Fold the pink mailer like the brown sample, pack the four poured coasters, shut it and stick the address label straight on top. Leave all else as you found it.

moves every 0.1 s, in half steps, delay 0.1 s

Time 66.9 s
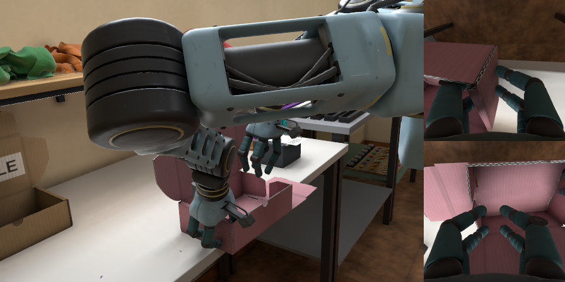C518 R521581455477597499432483429018t518481631i519515631m481516631r481484631e593500496 L496602416497593537431525432003t518507627i519488627m481488628r481507628e485513331

R376478420436520570500t500505499i500494498m500493498r500507498
R378486414442518563500t500500501i500504501m500504501r500497501
R382498405451514551500i500503501
R388516398468508535500
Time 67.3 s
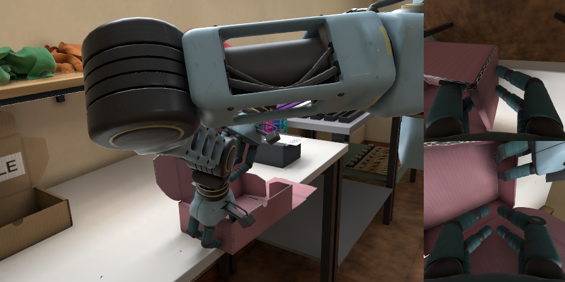C518 R500578442445579474439441448012t518485631i519513630m481513630r481487630e592509496 L496602416497593537431524432003t518507627i519488627m481488628r481507628e485513331

R401534397 Lt500485493i500528480m500529483r500471480
R432542422
R463544453e461536461
R489542480
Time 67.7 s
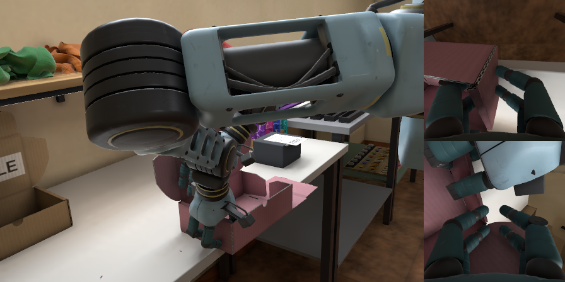C518 R485582427436570468444429456015t518484631i519516631m481516631r481484631e581520488 L496602416497593537431525432003t518507627i519488627m481488628r481507628e485513331

R499540496 Lt500489494i500523485m500522488r500477486
R504536501 Lt500496498i500508496m500508497r500492496
R504534501t500494502 Lt500501500i500499500m500499500r500501500
R502530501t500490504 Lt500503500i500497500m500496500r500503500
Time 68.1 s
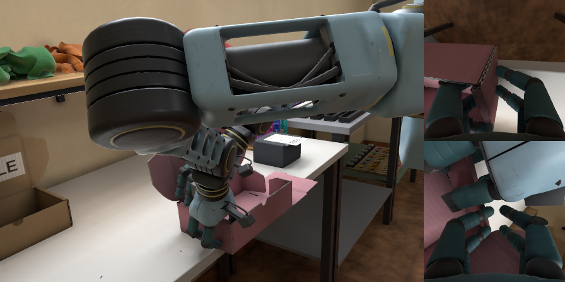C518 R485586426435569468445428456006t518493627i519516631m481516631r481488629e579523486 L496602416497593537431525432005t518508627i519487627m481488628r481509628e485513331

Rt501485505r500494502 Lt500504500i500495500m500495500r500504500
Rt501481507r500491503 Lt500510502i500490502m500491501r500511501
R500520500t501478507r500490504 Lt500513503i500490503m500493502r500513502
Rt501475508r500488504 L500498500t500510503i500495503m500495502r500511502
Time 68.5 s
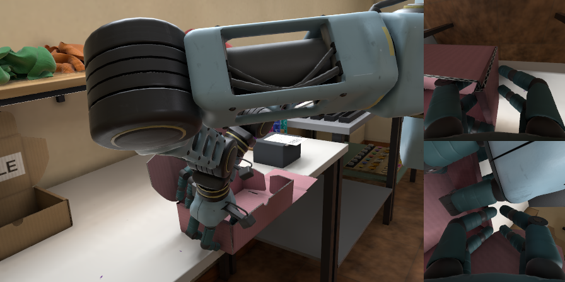C518 R485587426435569467445428457003t518496626i519516631m481516631r481490628e579524486 L496602416497593537431525432019t518516629i519481628m481481629r481516629e485513331

R500518500t501473508r500487505 Lt500505502r500505502
R500502500t501471508r500486505 Li500501502
R502482501t501469508r500486504 Li500500501
R505462503t501469507r500487504 Lm500499501
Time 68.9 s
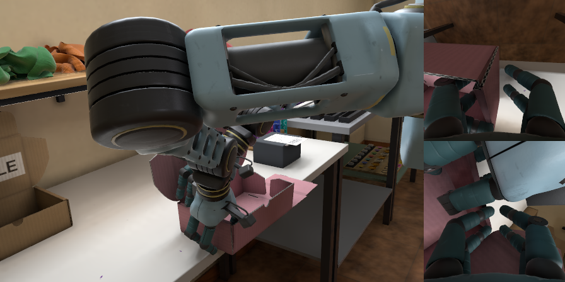C518 R485586426435569467445428457009t519491629i519516631m481516631r481485631e579523486 L496602416497593537431525432030t518523631i519477631m481478630r481523631e485513331

R513450514t501468503i500504500m500504500r500487501
R544448547t500473501r500499499e546458543
R577452578t500483499r500504498e582456565 L504492501
R607462596501494498500t499504499r500506498e610450577 L506460502
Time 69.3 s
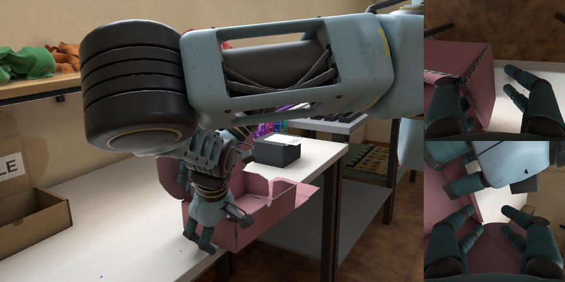C518 R487579430436569468445429456044t519459633i519519631m481519631r481474633e582519489 L495602416497593537431525432030t518523631i519477631m481476631r481523631e485513331

R628472596497488495500t499519499 L506424500498500499500
R642480583496480491500t499521498 L506392500493500496500
R651486571497474489500t500515498 L505382503483498493500t500506500i500495500m500494500r500506500
R655488564495470486500r500501500 L506404524462494502500t500510500i500490500m500490500r500510500
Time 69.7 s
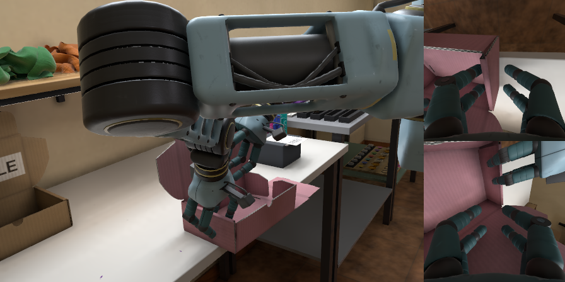C518 R507574445439571464446430454028t518475632i519520631m481520631r481479631e600512500 L496591417498593536431524432030t518523631i519477631m481477631r481523631e485510328

R657492562495468486500 L514436549443492512500i500491500e492438655
R654498566495470488500 L532476581441494505500e500460696
R653508569494474490500 L550512602452498494500e514492696
R650522575493482494500 L554558595470498488500
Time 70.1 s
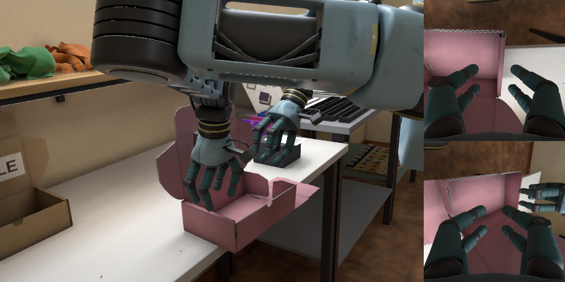C518 R531574455450574454449432447024t519480631i519520631m481520631r481480631e625512505 L498582424495599509433503426048t518532631i519468631m481468631r481532631e484501345

R645534578494490498500 L545596574
R637546577493494502500 L528612543
R629560577 L515608521
R613584573496498501500 L505586505
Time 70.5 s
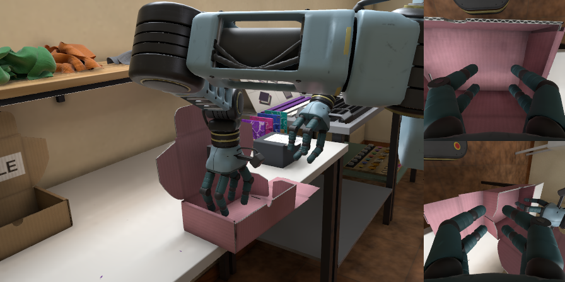C518 R553579468453572449452430446024t519480631i519520631m481520631r481480631e649515501 L505596435500600499434499425049t518533631i519467631m481467631r481533631e488508367

R595600564 L500564500
R565582544 L499540498
Le501506502
R514520508
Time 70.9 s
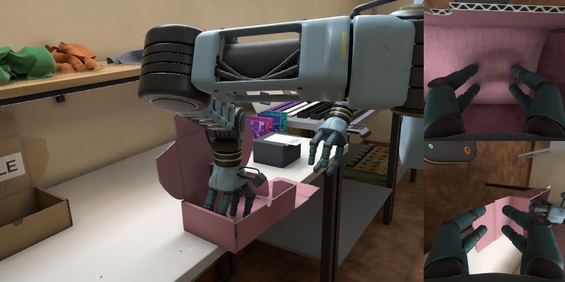C518 R567592477453570447453429448024t519480631i519520631m481520631r481480631e659517496 L505604436500600500434500425049t518533631i519468631m481468631r481533631e489514370

R503508503
hold
hold
R503526505500502500500 Li500499501
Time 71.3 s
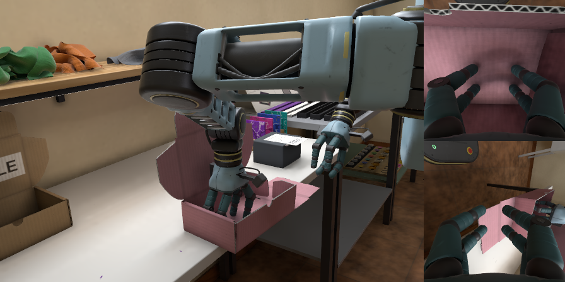C518 R569594478453571447453429447024t519480631i519520631m481520631r481480631e659517496 L505604436500600500434500425049t518533631i519468631m481468631r481533631e489514370

R506552510500504500500e483504510 Lm500498500
R506568510 Lt501501500
R501568504 Li500498501m500497501
R492552492502502501500
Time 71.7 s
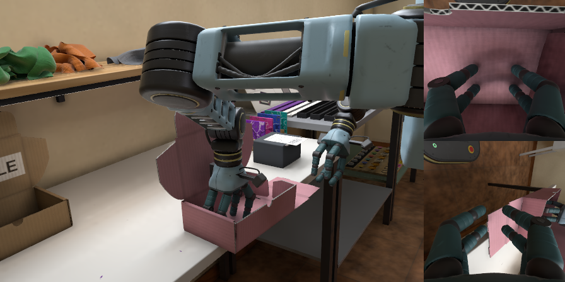C518 R569601480452570447452429448024t519480631i519520631m481520631r481480631e657518497 L505604436500600500434500425049t519533631i519468631m481468631r481533631e489513371

R481534478
R470516465 Lt500500501
R463500459
R469478467
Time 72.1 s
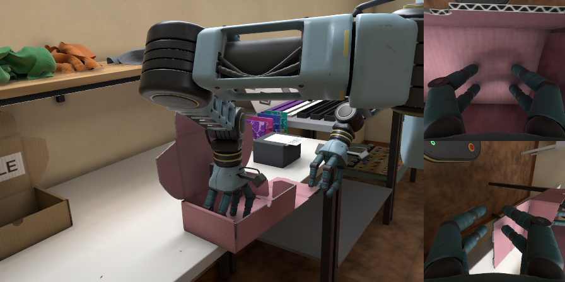C518 R566607477452571448452429448024t519480631i519520631m481520631r481480631e653520499 L505604436500600500434500425049t519533631i519468631m481468631r481533631e489513371

R481454478 Lm500496501
R485428486
R486410484 Li500497501
R478400475
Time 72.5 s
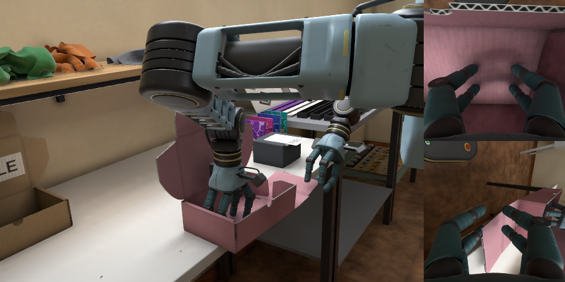C518 R563599473452571449452429448024t519480631i519520631m481520631r481479631e653519499 L505604436500600500434500425049t519533631i519467631m481468631r481533631e489513371

R468400465
R458406454
R450414445r500502499e476482514 Lt499501500m500496501
R442426437r500503499
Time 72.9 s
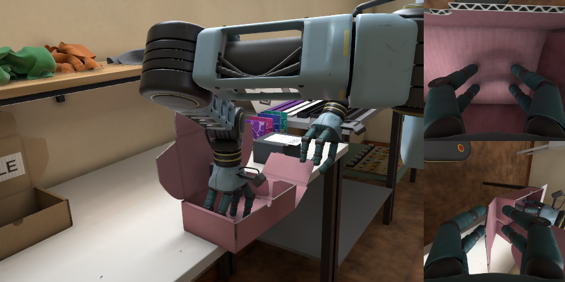C518 R558584468452571449452430448024t519480631i519520631m481520631r481478632e655516498 L505604436500600500434500425049t519533631i519467631m481468631r481533631e489513371

R437440432 Lm500495501
R437458432r500504499
R441474435 Lr500501501
R439486432r500504499
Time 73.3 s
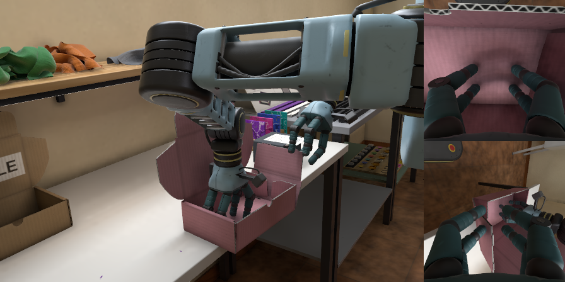C518 R549575457452571449451430448024t519480631i519520631m481520631r481479631e647514502 L505604436500600500434500425049t518533631i519467631m481467631r481533631e489513370

R438496430 Lt500501501i500497501
R441512435502500499500e401492515
R447528443505500495500e400490509
R462542457508500494500e412494504 Lm500495501
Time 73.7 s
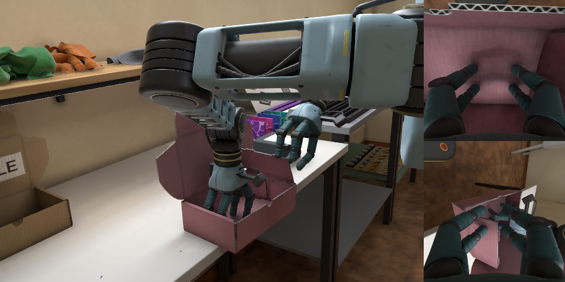C518 R539575447453572449451430447024t519480631i519520631m481520631r481481631e634513505 L505604436500600500434500425049t518533631i519467631m481467631r481533631e489513371

R475550471508500494500e430500500 Lt500501500i500496501
R487550486505500495500
R500538500
R518486519500500500500r500499501 Lm500494501r500502500
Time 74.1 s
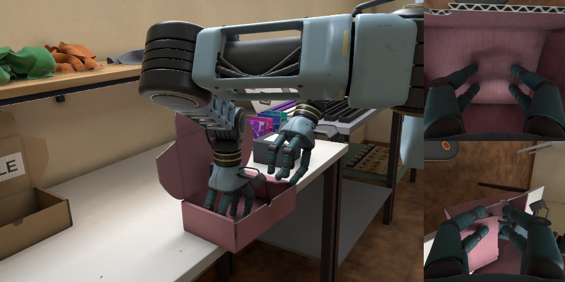C518 R535582443455575452449434445024t519480631i519520631m481520631r481484630e622512505 L505604436500600500434500425049t518533631i519467631m481467631r481532631e489513371

R537432541498500501500r500496502
R571408568497500503500r500493502
R602418593495498505500r500493502
R622452617493498504500 Lm500495500
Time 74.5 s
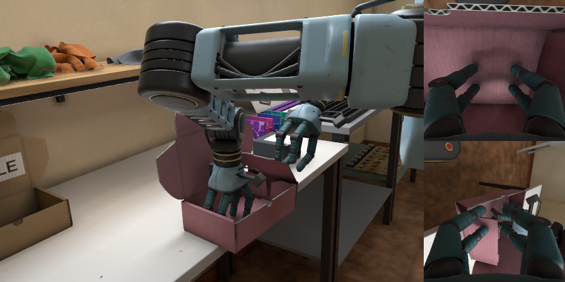C518 R542574450454575452449433445024t519480631i519520631m481520631r481481631e632511505 L505604436500600500434500425049t518533631i519467631m481467631r481532631e489513370

R623488630492498506500 Lt501502500r500503500
R603540627r500501500
R576586613495498503500
R534620581
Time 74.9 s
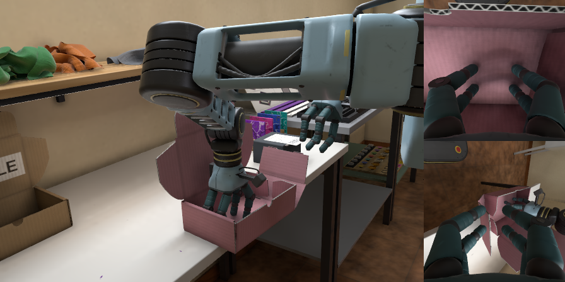C518 R560573470452571449452430448024t519480631i519520631m481520631r481479632e659514497 L505604436500600500434500425050t519533631i519468631m481465631r481533631e489513370

R500632554e452512527
R487602527e445510527
R488560513 Lm500498501
R495526505 Lt500501501
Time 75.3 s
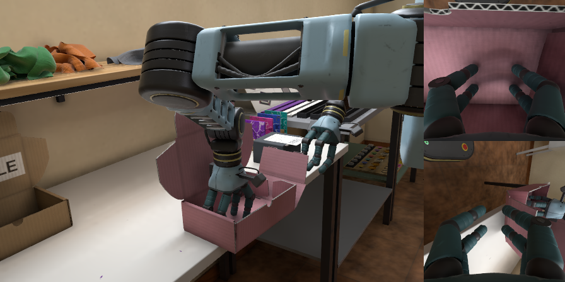C518 R561591478452570447452429449024t519480631i519520631m481520631r481480631e655516498 L505604436500600500434500425050t519534631i519468631m481465631r481533631e489513370

Li500495501m500499501r500502501
hold
Lm500500501
Lm500501500
Lr500501500
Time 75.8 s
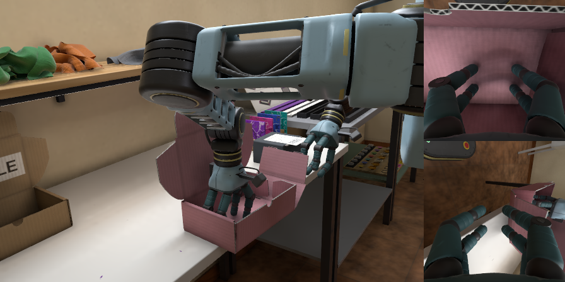C518 R561593479452571448452429448024t519480631i519520631m481520631r481480631e653516499 L505604436500600500434500425050t519534631i519468631m481465631r481534631e489513371

R497498497 L499516496500500500500t499500500
Lm500501500
Li500494500m500502500r500500501
Lr500500501
hold
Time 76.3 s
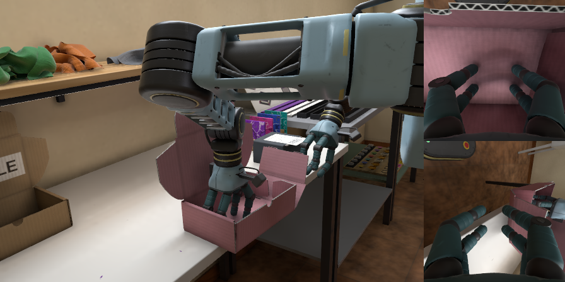C518 R561593479452571448452429448024t519480631i519520631m481520631r481480631e653516499 L505604436500600500434500425050t518534631i519467631m481465631r481534631e489513371

Lm500503500r500499500
hold
Li500496501
R479498494t500492500i500508500m500508500r500492499 Lm500504500
R445494490 Lt500497500i500503500m500505500r500496500
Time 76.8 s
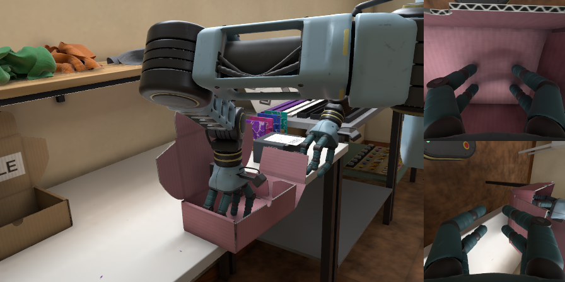C518 R561593479452571448452429448024t519480631i519520631m481520631r481480631e653516499 L505604436500600500434500425052t518534631i519466631m481465631r481534631e489513371

R420488473t500489500i500511500m500511500r500489500 Lt500494499i500509499m500510499r500490499
R413484454t500488500i500514500m500513500r500487500 Lt500491499i500514498m500514498r500486498
R419484437t500490500i500511500m500511500e426492520 Lt500491499
R428488429e428490516 Lt500496500i500508499m500509499r500490499
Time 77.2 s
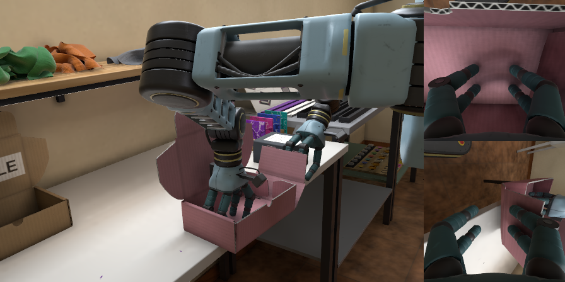C518 R549592475453571448452430448050t519466631i519533631m481532631r481467631e644516502 L505604436500600500434500425041t518529630i519472630m481471630r481530630e489513371

R434490429i500504500e424488513 Lt500499500i500501500m500501500r500498500
R437490432m500503500 Lt500501501i500497501m500498501r500503501
R445488436 Li500495501m500496501r500505501
R451484444 Lt500502501i500494501m500495501r500506501
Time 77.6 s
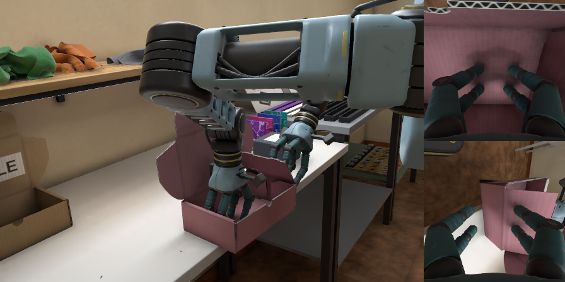C518 R539590464452571448452430448059t519462631i519537631m481537631r481462631e632515505 L505604436500600500433499425036t518529630i519476629m481476629r481523630e489513371

R462492455507500496500t500503500i500496500m500496500r500504500 Lm500494501r500506501
R473506468516500486500t500507499i500489499m500489499r500511499e434468499 Lt500503501i500494502r500506501
R485520479529500477500t500514498i500478496m500478496r500521496e423462492
R491528487538502473500t500523495i500467490m500467490r500533490e424466490 Li500494502m500494502r500505501
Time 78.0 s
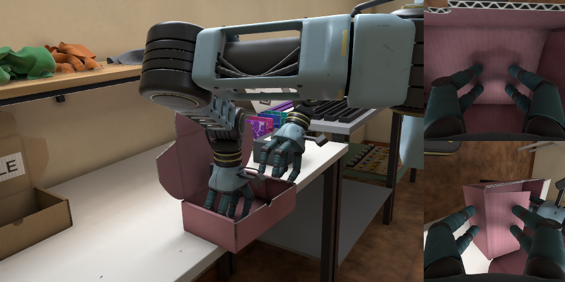C518 R533589457455575451449434445050t519467631i519532631m481532631r481468631e623512505 L505604436500600499434499425038t518529630i519475630m481474630r481526630e489513371

R494534490546502475500t500499501i500503501m500503501r500497501e423478486 Lm500495501r500505501
R493534488549502478500t500493502i500513503m500513503e422486483 Li500493501
R493536488554504483500t500490503m500518504e417490478
R494536490557506486500t500497501i500512502m500512502
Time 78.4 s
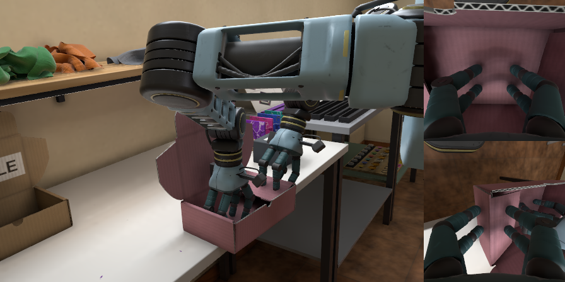C518 R533594456467590471441456432042t519470631i519528630m481528631r481471631e611507503 L505604436500600500433500425041t518531631i519473630m481471630r481529630e489513371

R497532495559508489500t500503500i500504502m500502501r500501501
R499530496558510491500i500499501m500496500r500503500
R499522498549510494500t500506500i500501500r500505500
R500514500529506499500t500505500m500494499r500506500
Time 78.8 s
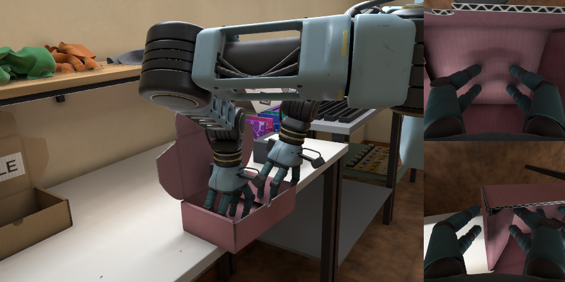C518 R533600456473596501436483425049t519471631i519536632m481532632r481470631e597506499 L505604436500600500433500425041t518530630i519473630m481471630r481528630e489513371

R501506502512502503500t500506500m500498500r500506500
R503502505501500504500t500506500m500499500r500506500
R505502505497498505500t500506500r500506500
R505500505495498505500t500501500i500500499r500506500
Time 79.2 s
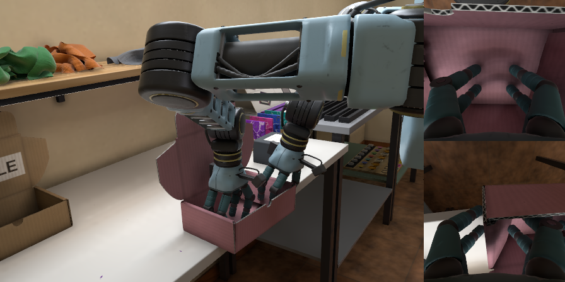C518 R533601456471595509435488425044t519478632i519538632m481531632r481477631e593506496 L505604436500600500433500425041t518530630i519472630m481470630r481528630e489513371

R505500505495498505500r500506500
R505500505494498507500i500500499m500499500r500503500
R505500505494498507500t500513496i500482498m500481496r500516494e527514513
R505500505494498507500t500523490i500465491m500464487r500531484
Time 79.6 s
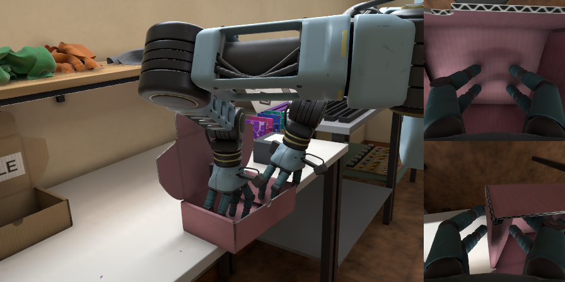C518 R534601457468595506437484424045t519479631i519540631m481533632r481481632e596506498 L505604436500600500433500425041t518530630i519472630m481470630r481528630e489513371

R505500505493498504500t500529485i500454483m500454477r500540474e531520514
R502498501492496506500i500468487m500465481
R502496501494496507500t500520489i500475489m500469483
R501494498494496507500i500484494m500476487r500530479
